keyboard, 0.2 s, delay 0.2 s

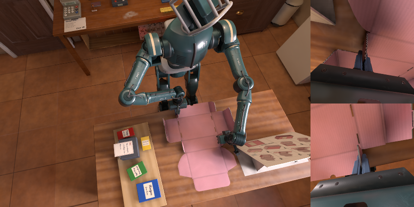R 126 1077 386, 4 96 -26, -99 0 -17, 3. L 398 1087 220, -6 97 24, -99 -2 -16, 2. Base. Camera 1984, -2 92 39, 100 2 0

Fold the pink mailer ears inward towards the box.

R> d2 f1 s12 i15 j2 x3 L> x2
